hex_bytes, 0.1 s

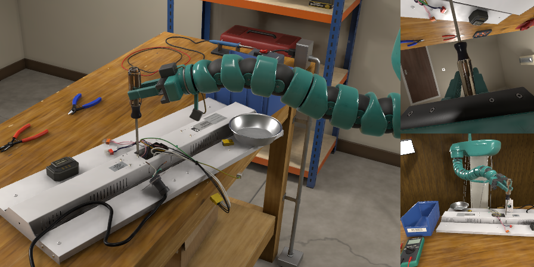R -133 580 1224, -93 33 17, -19 -1 -98, 25. Camera 808, 2 49 87, 100 -3 0

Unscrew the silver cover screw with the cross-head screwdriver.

7FA7FD7F77A28027D4FF2
